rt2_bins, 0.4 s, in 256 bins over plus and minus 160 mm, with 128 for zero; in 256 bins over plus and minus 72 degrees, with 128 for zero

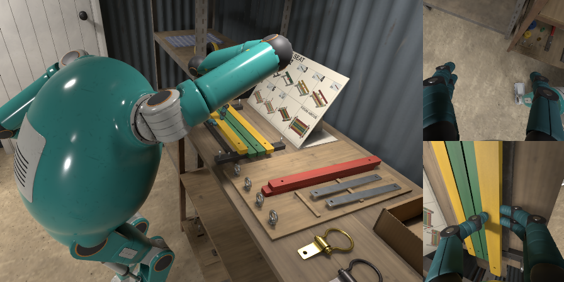R 427 -42 890, 34 -11 -94, -89 30 -35, 18, tips 0 -17 143, 12 17 145, -12 17 145. L 163 372 583, 51 0 -86, 0 -100 0, 126, tips 0 75 145, 12 -74 147, -12 -74 147. Base. Camera -251 -755 1441, 56 62 -55, 75 -66 3

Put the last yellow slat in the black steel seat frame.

0 128 128 121 127 127 129 249 128 128 128 128 128 128 128 128 128 128 128 128 128 128 128 0 128 128 128 128 128 128 128 128 128 128 128 128
